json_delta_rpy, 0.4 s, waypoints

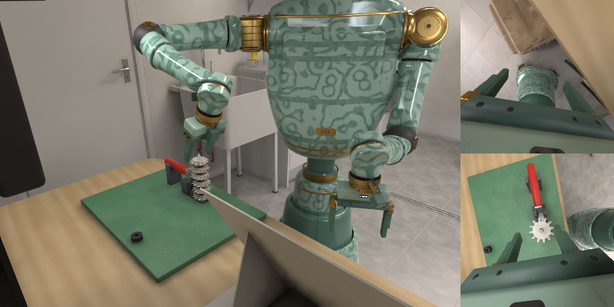R 325 -348 174, -23 -35 -91, -83 56 -1, 64. L 403 81 30, 0 0 -100, 0 -100 0, 110. Camera 1134 -51 538, -89 -22 -40, -23 97 -4

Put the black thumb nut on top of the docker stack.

{"right": {"position": {"x": 75.3, "y": -29.1, "z": -11.5}, "rotation": {"roll": 6.3, "pitch": -3.6, "yaw": 4.4}, "grip": 0.52}, "left": {"position": {"x": 0.2, "y": 0.0, "z": -0.2}}}
